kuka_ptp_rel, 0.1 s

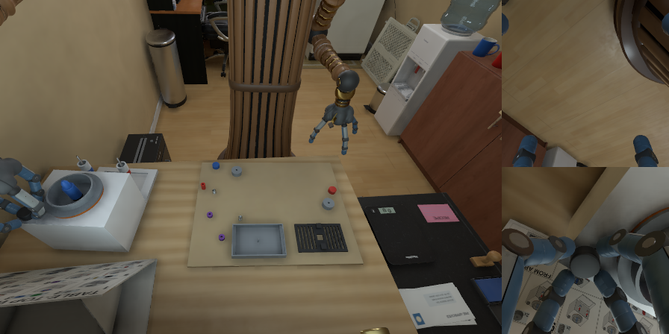R joints 59 87 -107 61 95 -74 -77, 741 -640 968, -1 -1 -100, 20 98 -1, 39, tips 0 -29 179, 29 1 179, -1 29 178, -31 -1 179. L joints 0 -46 9 138 0 -92 95, 200 323 752, 0 11 -99, 20 -97 -10, 195, tips 0 110 179, 110 0 179, 0 -110 179, -110 0 179. Torso joints 421. Base. Camera 1036 -111 1492, -65 4 -76, 1 100 4

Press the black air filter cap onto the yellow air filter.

R: PTP_REL {A1 0.14, A2 0.16, A3 0.11, A4 0.28, A5 0.01, A6 -0.14, A7 0.13}
R: GRIP(39.2)
